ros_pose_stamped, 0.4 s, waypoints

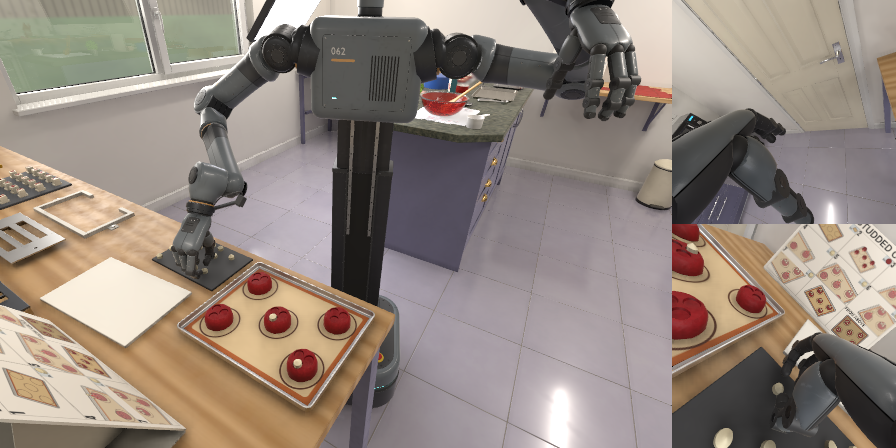R 461 -349 15, 0 1 -100, 99 -17 0, 12, tips 17 26 107, 26 65 109, 6 43 75, -13 40 66. L 440 358 445, 0 -2 -100, -97 -24 0, 96, tips 17 13 122, 29 -106 123, 6 -107 125, -18 -107 121. Base. Camera 1081 56 572, -84 -11 -53, -14 99 2
right_pose: {position: {x: 0.4611, y: -0.3487, z: 0.0151}, orientation: {x: -0.765, y: -0.643, z: -0.003, w: 0.003}}
right_gripper: {position: 0.0116}
right_thumb: {thumb_x: 0.0172, thumb_y: 0.0263, thumb_z: 0.1074}
right_index: {index_x: 0.0256, index_y: 0.0652, index_z: 0.1088}
right_middle: {middle_x: 0.0056, middle_y: 0.0435, middle_z: 0.0749}
right_ring: {ring_x: -0.0131, ring_y: 0.0404, ring_z: 0.0664}
left_pose: {position: {x: 0.4397, y: 0.3576, z: 0.4452}, orientation: {x: 0.788, y: -0.615, z: 0.004, w: 0.006}}
left_gripper: {position: 0.0960}
left_thumb: {thumb_x: 0.0169, thumb_y: 0.0127, thumb_z: 0.1220}
left_index: {index_x: 0.0291, index_y: -0.1060, index_z: 0.1235}
left_middle: {middle_x: 0.0056, middle_y: -0.1069, middle_z: 0.1246}
left_ring: {ring_x: -0.0180, ring_y: -0.1070, ring_z: 0.1210}
base: {forward: 0.0000, left: 0.0000, turn_left: 0.000}

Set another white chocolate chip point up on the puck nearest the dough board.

right_pose: {position: {x: 0.4619, y: -0.3486, z: 0.0071}, orientation: {x: -0.766, y: -0.643, z: -0.003, w: 0.003}}
right_gripper: {position: 0.0041}
right_thumb: {thumb_x: 0.0172, thumb_y: 0.0294, thumb_z: 0.1074}
right_index: {index_x: 0.0254, index_y: 0.0575, index_z: 0.1088}
right_middle: {middle_x: 0.0056, middle_y: 0.0435, middle_z: 0.0750}
right_ring: {ring_x: -0.0133, ring_y: 0.0404, ring_z: 0.0665}
left_pose: {position: {x: 0.4398, y: 0.3573, z: 0.4452}, orientation: {x: 0.788, y: -0.615, z: 0.004, w: 0.006}}
base: {forward: 0.0001, left: 0.0000, turn_left: -0.001}
